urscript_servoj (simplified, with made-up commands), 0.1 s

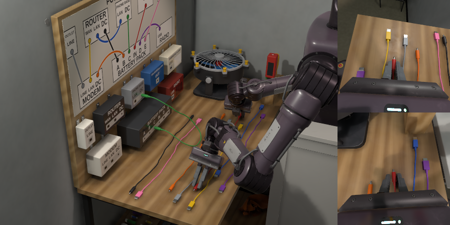R joints 2 36 -28 95 6 -93 107, 435 -373 16, 5 -57 -82, -100 -9 0, 20. L joints 23 22 -66 90 19 -108 127, 421 156 18, 12 57 -81, 99 -4 11, 10. Torso joints 811. Base. Camera -55 1396 1085, 37 -78 -50, -91 -42 -1
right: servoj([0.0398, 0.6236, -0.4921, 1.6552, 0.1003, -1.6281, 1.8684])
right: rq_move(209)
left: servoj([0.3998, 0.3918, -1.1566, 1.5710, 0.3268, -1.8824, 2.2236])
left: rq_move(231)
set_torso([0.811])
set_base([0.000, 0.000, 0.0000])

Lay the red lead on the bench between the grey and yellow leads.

right: servoj([0.0406, 0.6217, -0.4901, 1.6546, 0.0995, -1.6306, 1.8669])
right: rq_move(208)
left: rq_move(208)
